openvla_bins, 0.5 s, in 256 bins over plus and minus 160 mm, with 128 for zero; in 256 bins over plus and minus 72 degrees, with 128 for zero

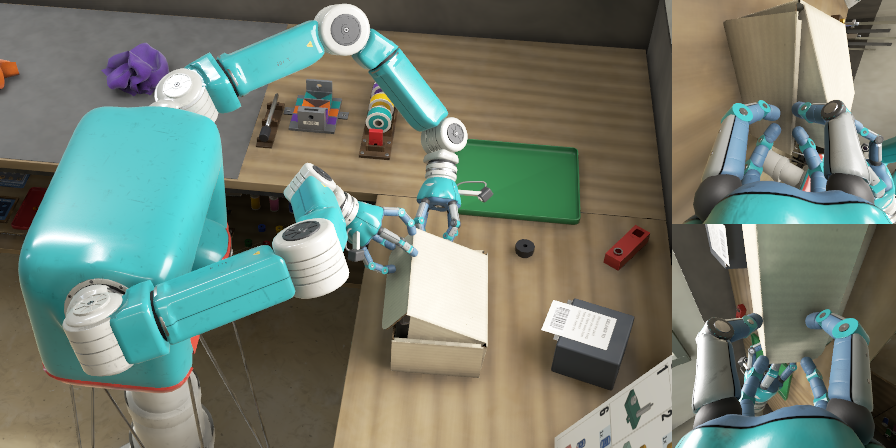R 117 43 1860, 76 48 44, -44 -13 89, 64, tips 0 -39 123, 39 0 123, 0 39 123, -35 0 123. L 187 39 1940, -10 96 -25, 65 -12 -75, 22, tips 0 21 122, 15 0 120, 0 -14 120, -23 0 122. Base. Camera 1454, -1 -72 -69

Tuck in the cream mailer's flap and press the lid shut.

124 124 121 133 130 134 125 128 129 128 126 128 128 128 126 128 128 128 127 128 127 127 128 128 128 38 128 128 128 128 128 128 128 128 128 128 128 128 128 128 128
